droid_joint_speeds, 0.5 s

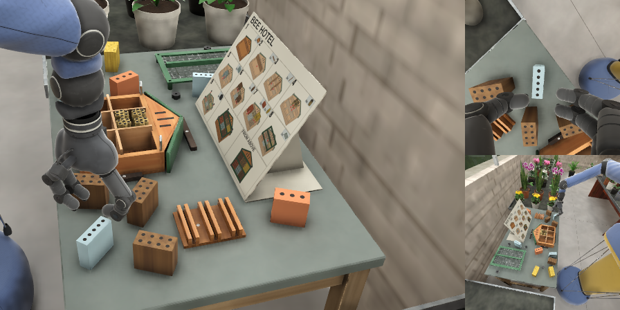R joints 98 98 -123 112 -66 -10 -26, 406 -703 103, 0 1 -100, -63 78 1, 43, tips 0 -34 158, 15 32 160, -15 32 160. Torso joints 910. Base. Camera 281 -1409 754, 40 69 -60, 89 -45 7

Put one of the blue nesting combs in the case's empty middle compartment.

[-0.05, 0.01, -0.03, -0.07, 0.10, 0.01, -0.09, 0.72, 0.000, 0.000, 0.000, 0.000, 0.000, 0.000, 0.000, 0.000, 0.000, -0.001, 0.000, 0.000, 0.000]
